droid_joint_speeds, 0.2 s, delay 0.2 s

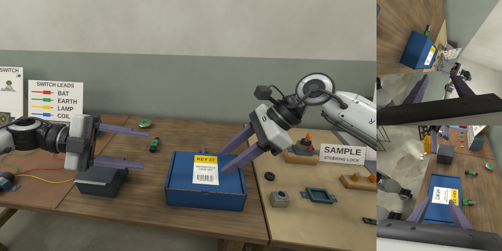R joints 78 33 -66 85 -78 79 -43, 516 -41 977, -3 58 -81, 100 4 0, 61. L joints 89 75 -102 101 -11 50 23, 475 180 1020, 21 -95 -25, 51 -12 85, 70. Torso joints 335. Base. Camera 158 13 1323, 82 12 -56, 15 -99 0

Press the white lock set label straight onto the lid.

[0.16, 0.11, 0.11, -0.30, 0.14, 0.32, -0.26, 0.38, 0.00, 0.00, 0.00, 0.00, 0.00, 0.00, 0.00, 0.45, 0.000, 0.000, 0.000, 0.00]
